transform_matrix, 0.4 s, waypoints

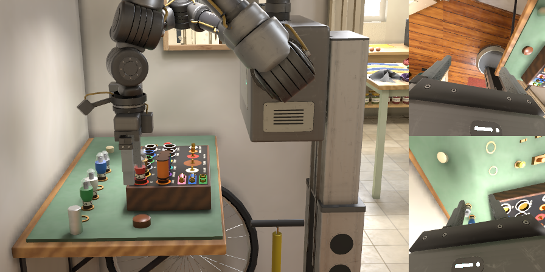R 505 -442 177, 0 1 -100, -100 1 0, 53. L 388 358 274, 0 0 -100, 0 -100 0, 110. Base. Camera 247 1381 644, 0 -96 -29, -100 1 -2
right matrix: -0.008 -1.000 -0.003 0.505 -1.000 0.008 0.008 -0.442 -0.008 0.003 -1.000 0.177; gripper: 0.053
left matrix: 1.000 0.000 0.001 0.388 0.000 -1.000 0.000 0.358 0.001 0.000 -1.000 0.274; gripper: 0.110
base: 0.000 0.000 0.000

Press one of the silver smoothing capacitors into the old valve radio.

right matrix: -0.008 -1.000 0.000 0.543 -1.000 0.008 0.000 -0.591 0.000 0.000 -1.000 0.143
left matrix: 1.000 0.000 0.000 0.388 0.000 -1.000 0.000 0.358 0.000 0.000 -1.000 0.273
base: 0.000 0.000 -0.001
